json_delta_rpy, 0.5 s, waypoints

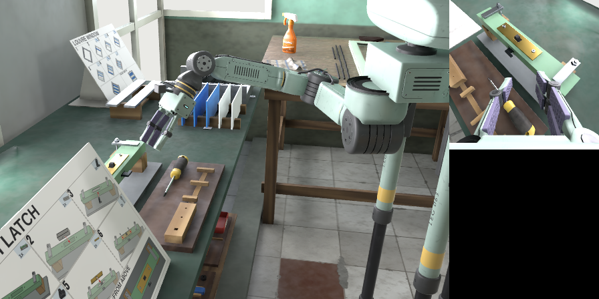R 734 -219 922, 52 39 -76, 57 -82 -3, 46. Base. Camera 599 956 1419, -4 -91 -41, -100 4 1

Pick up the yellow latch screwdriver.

{"arm": {"position": {"x": -40.6, "y": -21.8, "z": -23.1}, "rotation": {"roll": 16.8, "pitch": -18.0, "yaw": 17.6}}, "base": {"forward": 0.0, "left": -0.1, "turn_left": 0.0}}
